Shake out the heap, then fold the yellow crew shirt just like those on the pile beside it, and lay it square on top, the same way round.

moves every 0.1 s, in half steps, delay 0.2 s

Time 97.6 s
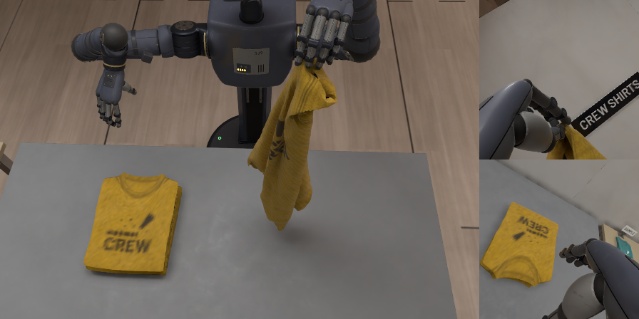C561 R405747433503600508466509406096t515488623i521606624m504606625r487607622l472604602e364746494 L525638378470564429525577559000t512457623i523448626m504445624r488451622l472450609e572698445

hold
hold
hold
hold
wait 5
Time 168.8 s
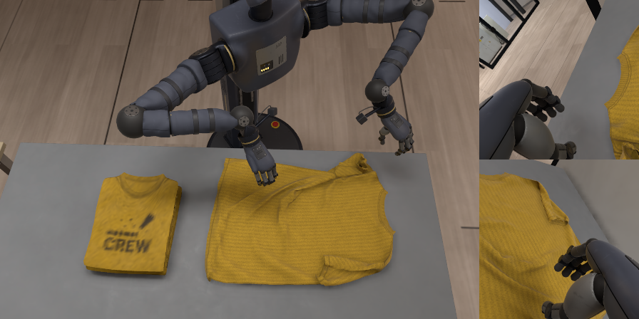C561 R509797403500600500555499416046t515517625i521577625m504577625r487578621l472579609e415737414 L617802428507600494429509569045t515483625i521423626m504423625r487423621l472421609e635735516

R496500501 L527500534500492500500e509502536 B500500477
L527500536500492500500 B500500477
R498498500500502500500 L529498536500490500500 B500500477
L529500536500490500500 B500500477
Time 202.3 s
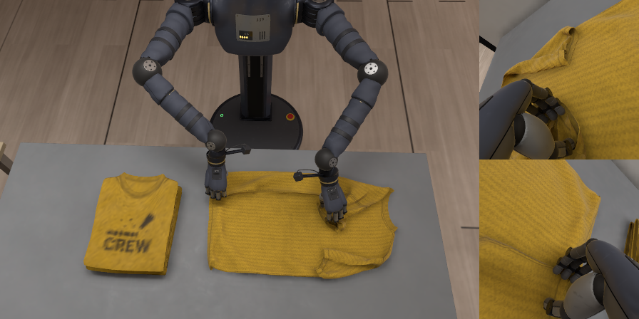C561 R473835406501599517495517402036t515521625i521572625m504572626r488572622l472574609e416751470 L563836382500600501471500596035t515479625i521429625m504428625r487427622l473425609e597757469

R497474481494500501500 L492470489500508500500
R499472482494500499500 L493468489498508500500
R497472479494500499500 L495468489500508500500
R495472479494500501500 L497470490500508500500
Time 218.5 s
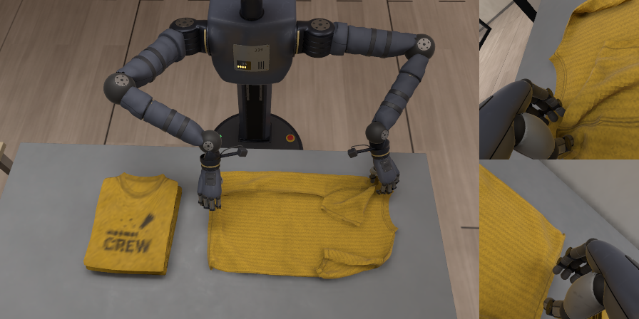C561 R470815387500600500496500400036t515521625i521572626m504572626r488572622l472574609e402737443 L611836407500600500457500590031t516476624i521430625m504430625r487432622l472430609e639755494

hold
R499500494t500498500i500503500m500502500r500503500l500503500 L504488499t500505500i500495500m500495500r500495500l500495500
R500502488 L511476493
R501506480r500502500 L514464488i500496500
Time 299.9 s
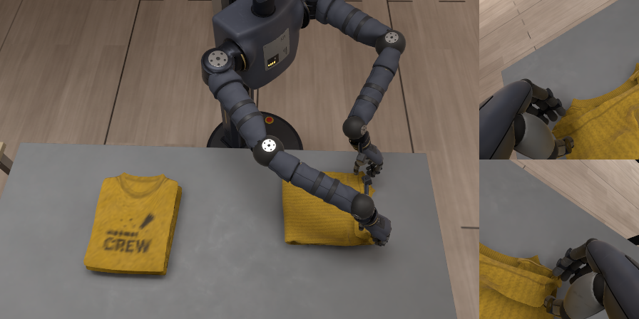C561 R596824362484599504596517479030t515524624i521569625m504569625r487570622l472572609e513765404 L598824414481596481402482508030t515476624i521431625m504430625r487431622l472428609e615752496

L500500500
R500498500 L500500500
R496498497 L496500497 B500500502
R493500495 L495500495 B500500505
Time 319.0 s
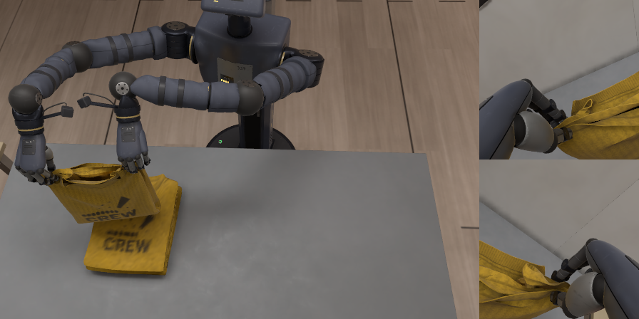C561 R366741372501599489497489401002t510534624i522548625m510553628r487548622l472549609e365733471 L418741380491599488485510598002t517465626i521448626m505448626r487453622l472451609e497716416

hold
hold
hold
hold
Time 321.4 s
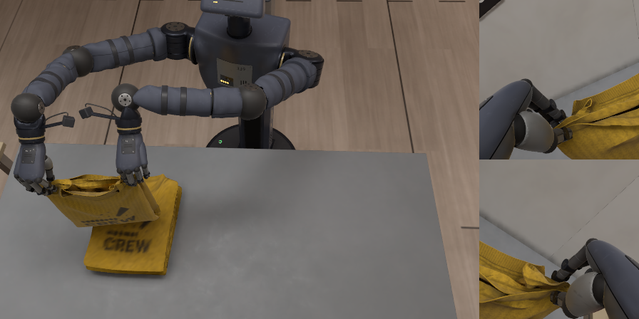C561 R366742364502598483494483402002t510534624i522548625m510553628r487548622l472549609e366734468 L418742369491598482489517598001t517464626i521447626m505448626r487453622l472451609e499717414

R504500472490506499500 L503502464490504499500
R504502470490504501500 L505502462490504499500
R502502470490504501500 L505502462492504501500
R502502470492506499500 L503502462492506501500
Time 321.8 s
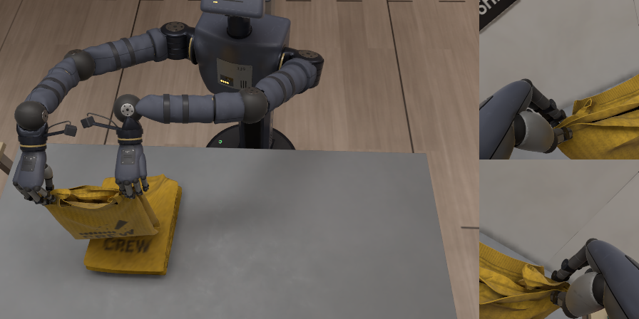C561 R367742357501597475490476404002t510534624i522548625m510553628r487548622l472549609e368735465 L419742361491596475493525597001t518464625i521447626m505448626r487453622l472451609e500718412

R504500472492506499500 L503502464490506501500
R504500472490504501500 L505500464490504501500e507502495
R502502472490504501500 L505500462490504501500e505502495
R504502472490504501500 L503500464490504499500
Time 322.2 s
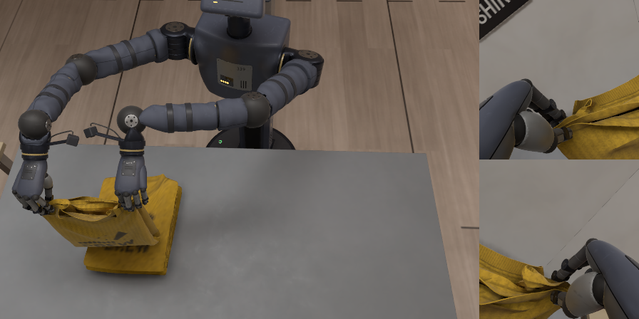C561 R367743350500595469486469406001t510534624i522548625m510553628r487548622l472549609e370736462 L419743352490594469496531595001t518464625i521447626m505448626r487453622l472451609e501720410

R504502470490504501500 L503502464492504499500
R502502470492506499500 L503502462492504501500
R504502472492506499500 L505502462490506501500
R504502472490504501500e510498487 L505502462490506501500
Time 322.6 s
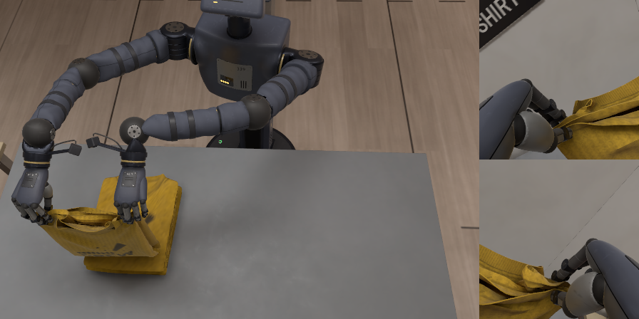C561 R367743343499593462483463409001t509535624i522548625m510553629r487548622l472549609e372737458 L420743343489592463499537593001t518464625i521447626m505448626r487453622l472451609e502722409

R504500472490504501500 L503500464490504501500e501520490
R504498474492504499500 L503500468492504501500e500524488
R501502478492504499500 L504502470494504499500
R502502484 L503502478494502499500
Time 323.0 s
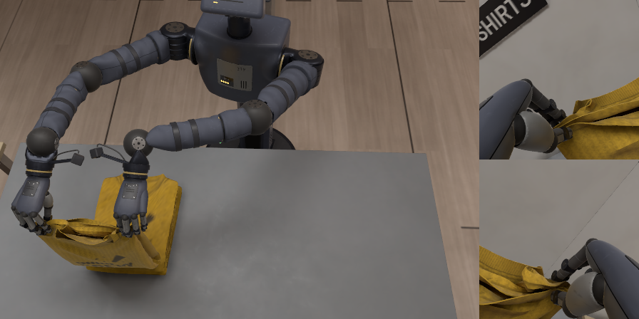C561 R368743336498590456480457412001t509535624i522548625m510553629r487548622l472549609e374737455 L420744335488589457503544590001t518464625i521447626m505448626r487453622l472451609e502725407

R501500490496502501500 L502500486
R501498496
L500498500498500500500
hold
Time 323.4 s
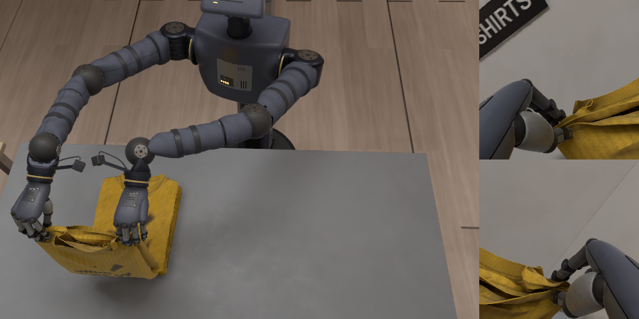C561 R368744333497588453479453414001t509535624i522548625m510554629r487548622l472549609e376738453 L421744330487588455504546589001t518464625i521447626m505448626r487453622l472451609e502728406

hold
hold
hold
hold
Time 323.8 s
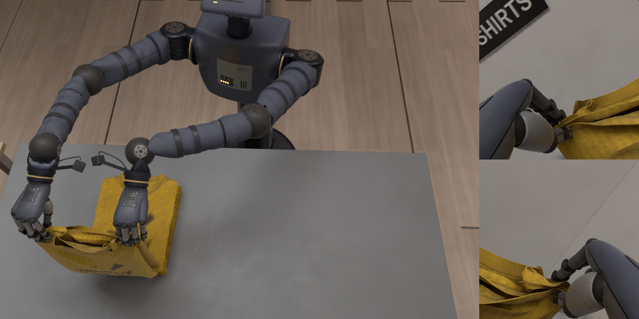C561 R368744333497588453479453414001t509535624i522548625m510554629r487548622l472549609e376738453 L421744330487588454504547588001t518464625i521447626m505448626r487453622l472451609e502728406

hold
hold
hold
hold
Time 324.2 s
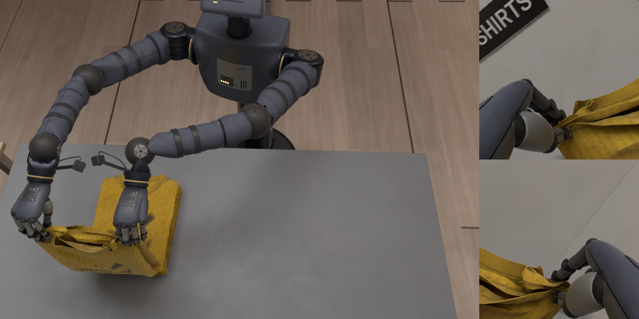C561 R368744333497588453479453414001t509535624i522548625m510554629r487548622l472549609e376738453 L421744330487588454504547588001t518464625i521447626m505448626r487453622l472451609e502728406

hold
hold
hold
hold
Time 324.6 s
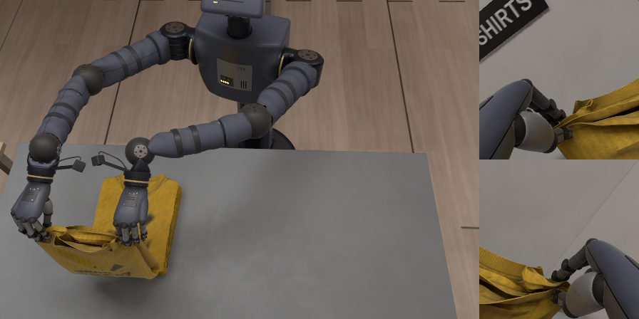C561 R368744333497588453479453414001t509535624i522548625m510554629r487548622l472549609e376738453 L421744330487588454504547588001t518464625i521447626m505448626r487453622l472451609e502728406

hold
hold
hold
hold
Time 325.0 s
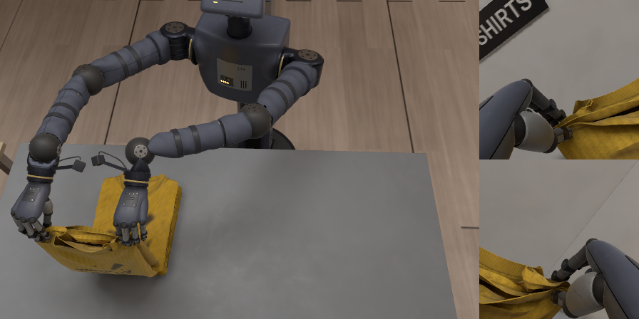C561 R368744333497588453479453414001t509535624i522548625m510554629r487548622l472549609e376738453 L421744330487588454504547588001t518464625i521447626m505448626r487453622l472451609e502728406

R502504500 L502504500
R504510501 L504510501
R506518503498500500500 L506518503498500500500
R505524505496500499500 L507524505496500501500
R505528507496500499500 L507528507496502501500
R505528509496500499500 L505528509496502499500
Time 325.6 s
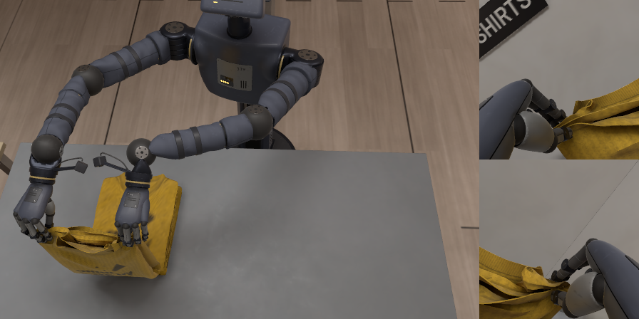C561 R369746333497588452479453414001t509535624i522548625m510554629r487548622l472549609e375739454 L421746330488588453504547588001t518464625i521447626m505448626r487453622l472451609e503729405

R504524513496500499500 L502526512496500499500e512520488
R503524519 L501524518e512522488
R503522525498500500500 L503522525498500500500
R502520529 L502518529
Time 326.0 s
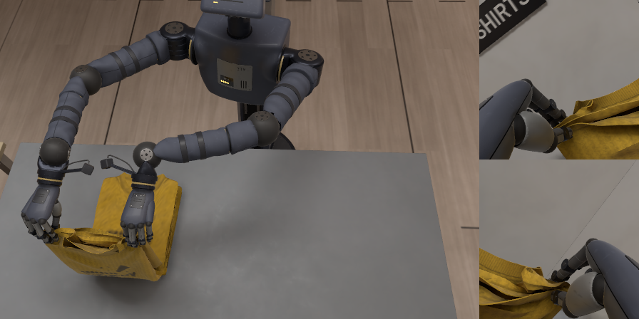C561 R370752335497586450478450416001t509535624i522548625m510554629r487548622l472549609e371743457 L422752332487586450504550586001t518464625i521447626m505448626r487453622l472451609e508732402

R501518533498500500500 L502518531498500500500
R501518533498500500500 L501520533
R502518531498500500500 L503520533498500500500e507512493
R502520531498500500500 L502518531e509526491
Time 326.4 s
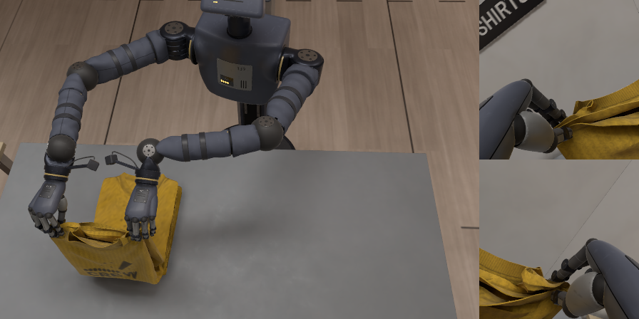C561 R370757341497586448478449417001t509535624i522548625m510554629r487548622l472549609e366746464 L423757338487585449504552585001t518464625i521447626m505448626r487453622l472451609e510734400

R502520529498500500500 L502520529498500500500e505522493
R502520527 L502522527
R502522529498498500500 L502522527498500500500
R502520529 L502520529
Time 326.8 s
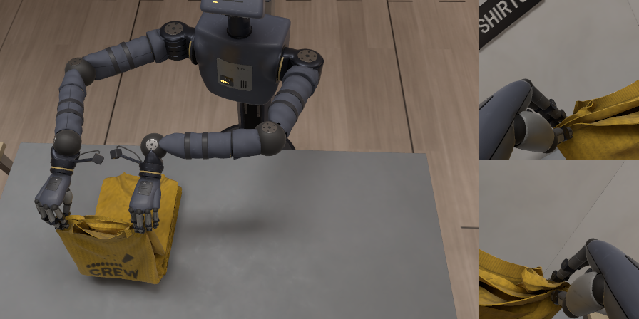C561 R371762347497585447478448418001t509535624i522548625m510554629r487548622l472549609e362749471 L423762345487584448504553585001t518464625i521447626m505448626r487453622l472451609e512738398

R502520527498500500500 L502520529498500500500
R502520527498500502500 L502520527498500500500
R502520527498500502500 L503520525
R500522526498500500500 L502522527498500500500
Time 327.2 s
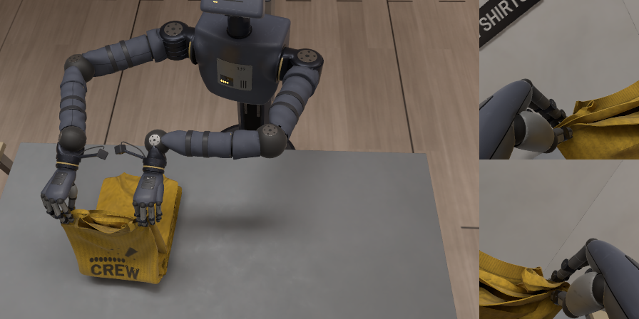C561 R371766353498584446478446418001t509535623i522548625m510554629r487548622l472549609e359752477 L423766351487583446504555584001t518464625i521447626m505448626r487453622l472451609e513740397

R502522527498500500500 L500522528
R502522527498500500500 L500520526498500500500
R500520526498500500500 L502520527e496502501
R502520527498500500500 L502522527498500500500
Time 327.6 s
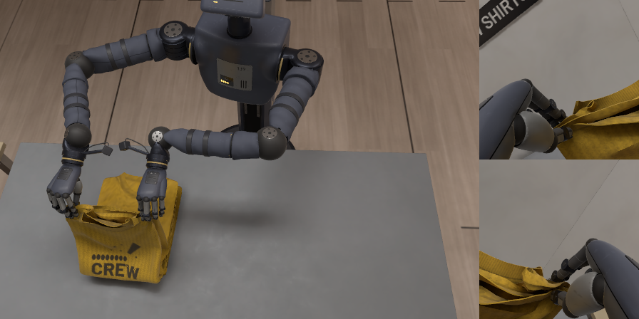C561 R371771359497583444479445419001t509535623i522548625m510554629r487548622l472549609e357755483 L424771357487583445504556583001t518464625i521447626m505448626r487453622l472451609e512742397

R502520527e494506525 L500522526
R502522527498500500500e494502527 L500522526498500500500e494524499
R500522526 L502522527e496542497
R500524526498500500500 L502524527498500500500e494544499
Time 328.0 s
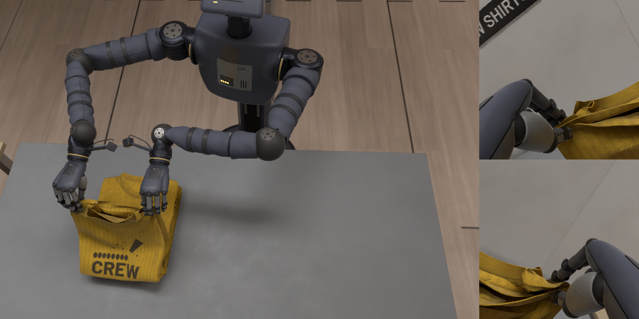C561 R372776365497582443478444420001t509535623i522548625m510554629r487548622l472549609e356757489 L424776362487582444504557582001t518464625i521447626m505448626r487453622l472451609e512743397

R503522525 L503522525e496540499
R503522525 L501522524498500500500
R502522527498500500500 L500522526498500500500
R500522526 L502524527498500500500
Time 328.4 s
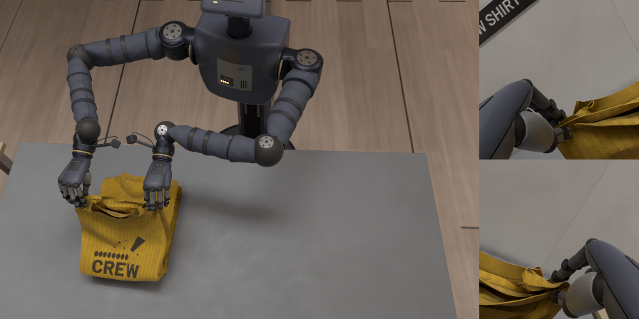C561 R372781371497581441478442421001t509535623i522548625m510554629r487548622l472549609e355759495 L424781368487581443504558581001t518464625i521447626m505448627r487453622l472451609e511752397

R501524524498500500500 L503524525496500501500e491528505
R503524525 L503522525e493540505
R503524525498498502500 L501522524
R501522524 L501524524498500500500
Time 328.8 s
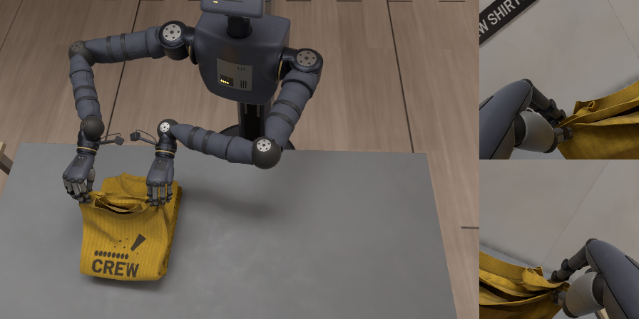C561 R372786376497580440478441422001t509535623i522548625m510554629r487548622l472549609e354761501 L425786374486580441504560580001t518464625i521447627m505448627r487453622l472451609e509757398

R503520523498500500500 L501522522
R501518520 L501518518e495524505
R502514514 L502512514e497528506
R501508508 L503510510498500500500e499524504
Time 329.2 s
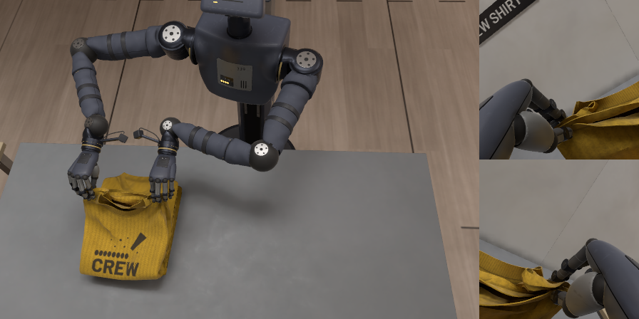C561 R372791381497579439479440423001t509535623i522548625m510554629r487548622l472549609e354762506 L425791379486579440504561579001t518464625i521447627m505448627r487453622l472451609e508763399

R501504504 Le500512502
R500500502498500500500
hold
hold
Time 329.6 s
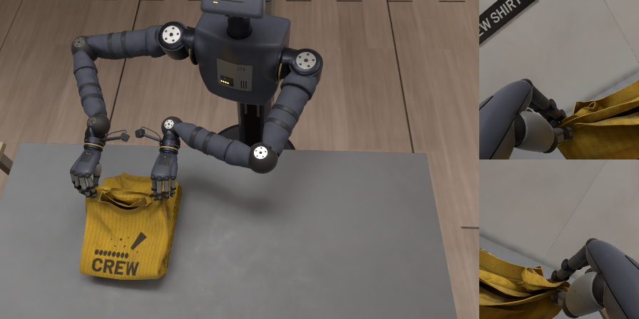C561 R373793384497579439479440423001t509535623i522548625m510554629r487548622l472549609e354763508 L425794381486578439504562579001t518464625i521447627m505448627r487453622l472451609e508768400

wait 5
R501504504 L501502504
R501508508 L501508508
R500512514498500500500 L500512514498500500500
R501514520496500501500 L501514520496500499500e495526509
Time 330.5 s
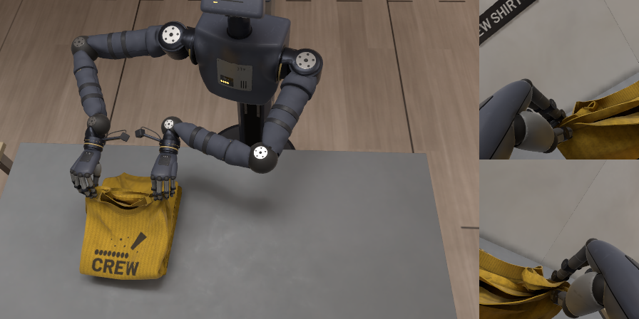C561 R372794384497579438479439424001t509535623i522548625m510554629r487548622l472549609e354763509 L425794381486578439504562579001t518464625i521447627m505448627r487453622l472451609e508768400

R503518525496500501500 L503520525496500499500e496540512
R503522525496500499500 L502522527496500501500e496544514
R503522525496500499500 L502522527496500501500e496544516
R500522526496500499500 L500522526496500499500e495542518
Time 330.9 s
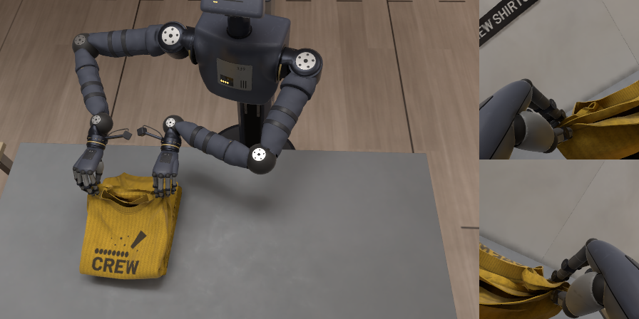C561 R373797388496577437479437425001t509535623i522548625m510554629r487548622l472549609e354763512 L425797385486577438504563577001t518464625i521447627m505448627r487453622l472451609e507773401

R502522529496500499500 L500522526496500499500e495544520
R502522529496500499500 L502522527496500499500e497546522
R502522527496500501500 L502522527496500501500e499544522
R502522527496500501500 L502522527494500501500e499542524
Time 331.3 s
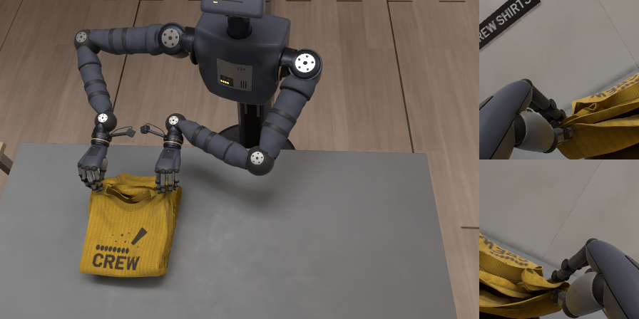C561 R373802394497575434479435427001t509535623i522548625m510554629r487548622l472549609e355763517 L425802391486575435504566575001t518464625i521447627m505448627r487453622l472451609e506783405

R500522526496500499500 L502522527e498542526
R500522526496500499500 L502522527496500499500e498542526
R502522527496500499500 L502522527494500501500e498540528
R502522527496500501500 L500522526494500501500e500538528
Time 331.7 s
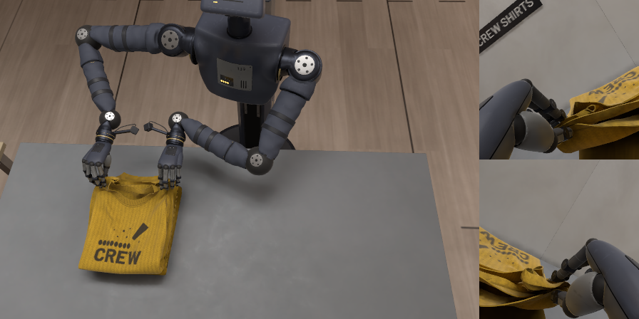C561 R373807399496573432479433429001t509535623i522548625m510554629r487548622l472549609e355762521 L426807397486573433504568573001t518464625i521447627m505448627r487453622l472451609e505792411

R501518524496500501500 L501520524e498532526
R501516520496500499500 L501518522496500499500e499526520
R502512516 L502512516e502520516
R503510510498500500500 L503508510e502516514
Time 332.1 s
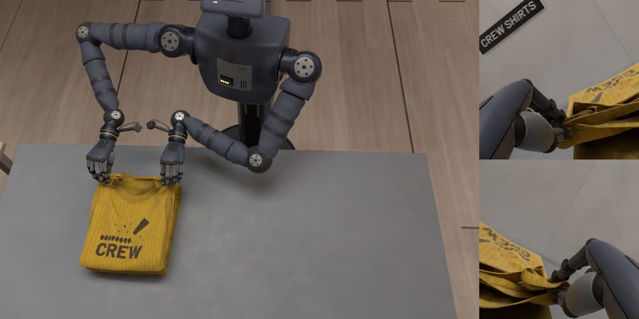C561 R373811405496571429479430432001t509535623i522548625m510554629r487548622l472549609e356761524 L426811402486570430503571571001t518464625i521447627m505448627r487453622l472451609e505801416

R501504506 L501504504
hold
hold
hold
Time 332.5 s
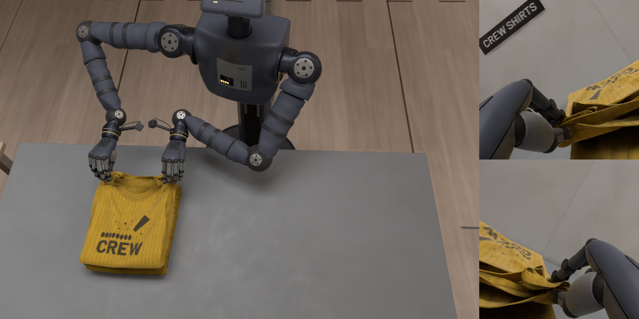C561 R374814408496569428479429433001t509535623i522548625m510554629r487548622l472549609e356761525 L426813405486569429504572570001t518464625i521447627m505448627r487453622l472451609e506804419

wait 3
R500500500 L500500502
R500502502 L501502504498502500500
R501504504498498502500 L501506506496502497500e505512509
R501508508493498503500 L501510506495504495500e508518513
R501512510492498503500 L501514510493506493500e508518511
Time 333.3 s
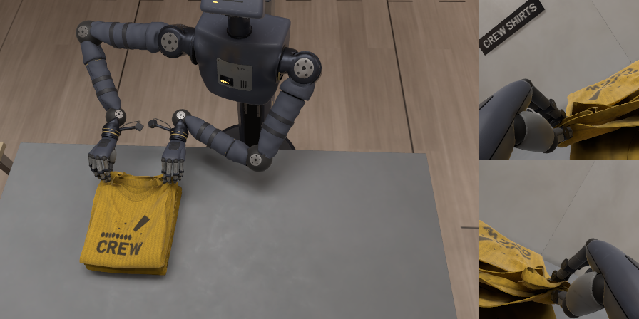C561 R374814408496569428479429433001t509535623i522548625m510554629r487548622l472549609e356761525 L426814405485569429504572569001t518464625i521447627m505448627r487453622l472451609e506804419

R501514510494498501500 L501514510491506493500e509516507
R501514510494498501500 L503514510491506495500e509514507
R499512508492498503500 L501514508491506495500e511512508
R501512508492498503500 L501514508491506493500e509512509
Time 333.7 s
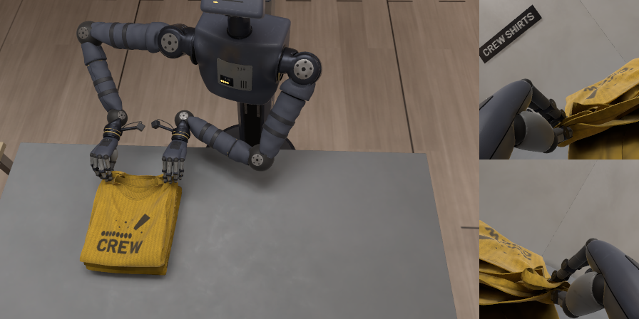C561 R374816409496566425481426436001t510535623i522548625m510554629r487548622l472549609e356762525 L426816407486566426510575565001t518464625i521447627m505448627r487453622l472451609e507808422

R501514508492498503500 L501514508491506493500e509514509
R501514508492498503500 L501512508491506493500e509514507
R501514508492498503500 L501512508491506493500e509512507
R501512508492500503500 L501512506493506495500e509512507
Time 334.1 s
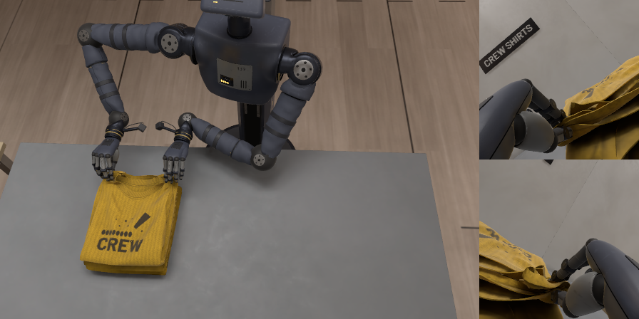C561 R374819411496561421484421441001t510535623i522548625m510554629r487548622l472549609e356764524 L426819408486561422517579559001t518463625i521447627m505448627r487453622l472451609e510811424

R501510506492500503500 L501510504495504495500e509512509
R501508504 L502506502494502497500e507510509
R502504502498498502500 L500502502e503506507
hold
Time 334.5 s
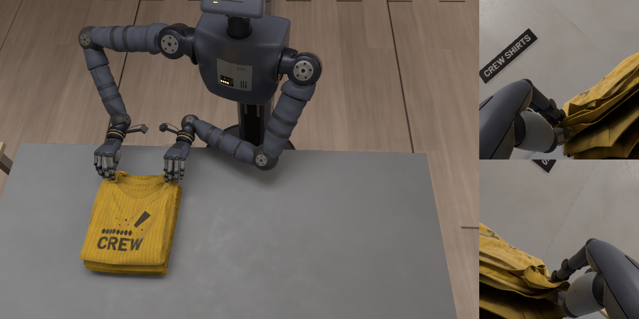C561 R374821412495555417486417446001t510536623i522548625m510554629r487548622l472549609e356766523 L426822410485557419523581553001t518463625i521446627m505448627r487453622l472451609e512814425

R500500500500500500500
hold
Rt508529488r501499500 Lt501466484
Rt507521492i498492496m495491494r500504501l499505501 Lt500476489i499514494m500505496r500495500l499495501
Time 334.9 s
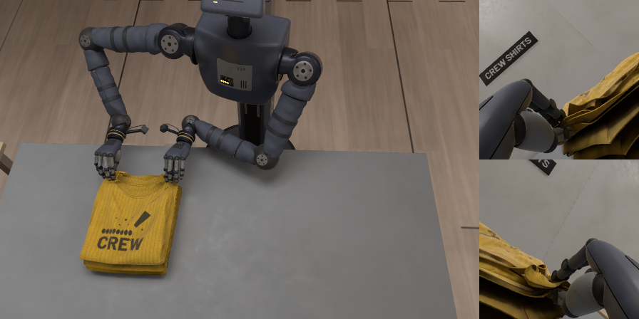C561 R374822413496554416487416447001t510536623i522548625m510554629r487548622l472549609e356767523 L426822410485556418523582552001t518463625i521446627m505448627r487453622l472451609e512814426

Rt506503499i499508501m495503497r500513501l498514501 Lt498496497i500498499m499493498r500488500l499488501e505508509
Rt505491501i499517500m496514498r500517500l500520500 Lt497510499i499488500m500488499r500480500l499482500
Rt506488501i499516500m497513497l501515500 Lt496513500i498486499m500488499l501486499
Rt504487501i499516499m498512497r501508499l501508499 Lt497514500i499486498m500488500l501493499
Rt501494501i500507500m499504499r500505499l501504499 Lt499506500i500494499m500494500r500496500l501494499
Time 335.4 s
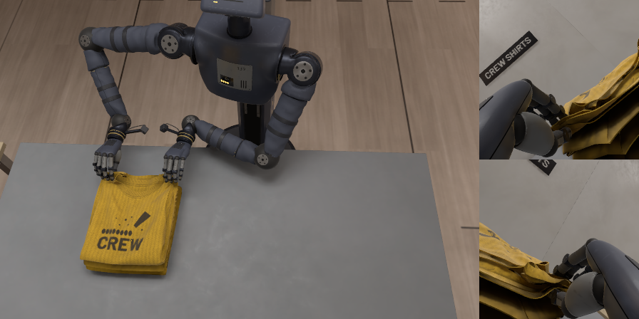C561 R374822413496554416487417447013t514533624i521559626m505562627r487562622l471564610e356767523 L426822410485556418523582552012t516467624i521440626m504439625r487438622l471437610e513815427

Ri500502500m500501500 Lt499505500i500499500
Rm500498500 Lt500504501
Rt499497500m500499500r500501500 Lt500504501m500501500l500499500e503506507
Ri500499500m500499500
